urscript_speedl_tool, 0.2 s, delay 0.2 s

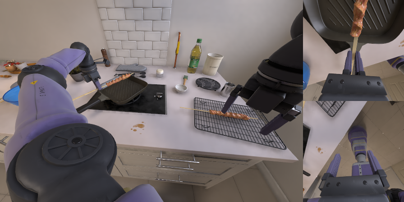R 214 181 150, 0 100 0, 64 0 -77, 68. L -278 292 449, 5 100 6, 77 0 -63, 8. Camera 422, 0 66 76, 100 0 0

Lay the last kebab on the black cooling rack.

speedl(in_tool([0.003, 0.001, 0.001, 0.00, 0.00, 0.00]), a=5) # right
rq_move(0) # right
speedl(in_tool([0.121, 0.227, 0.019, -0.04, 0.00, 0.46]), a=5) # left
rq_move(235) # left
